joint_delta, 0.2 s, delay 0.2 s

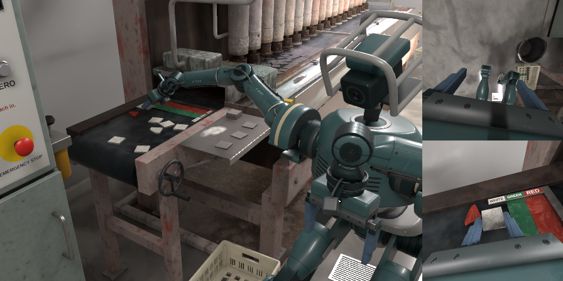R joints 47 118 -82 52 -70 30 19, 90 -948 838, 17 -75 -64, -98 -22 0, 46. L joints 129 36 -100 102 -57 97 -115, 395 132 930, 0 0 -100, 0 -100 0, 110. Torso joints 154. Base. Camera 955 395 1433, -61 -66 -44, -73 68 -2

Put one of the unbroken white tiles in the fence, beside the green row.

R537445483417522508442495 L500501500501500500500500
